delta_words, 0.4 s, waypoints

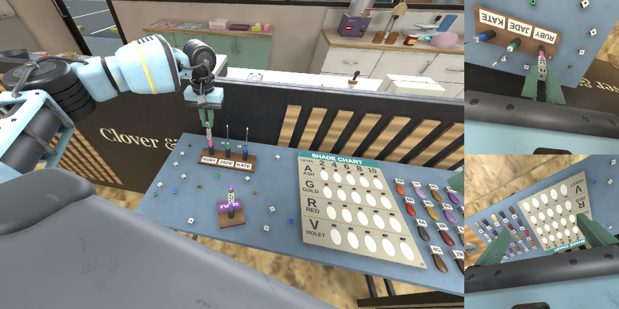R 383 206 115, 1 100 0, -92 0 38, 110. L -85 363 487, 0 100 0, -99 0 15, 14. Base. Head 22 47. Camera 1386, 0 73 68, 100 0 0

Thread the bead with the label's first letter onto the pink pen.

R right 0 tipaway 0 L down 13 tipaway 0 open 17 B500500500
